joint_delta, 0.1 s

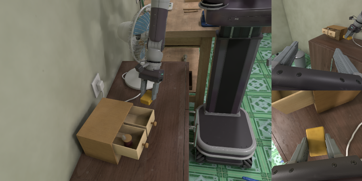R joints 41 42 43 83 143 14 17, 421 -457 95, 40 -14 -91, -34 -94 0, 44. L joints 9 40 67 99 -58 -100 146, 366 45 225, 66 -74 -7, -74 -64 -21, 94. Torso joints 836. Camera 1073 -313 694, -73 -22 -64, -19 97 -11

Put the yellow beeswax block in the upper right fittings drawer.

R484500357608342475644494 L499500499500502501501500
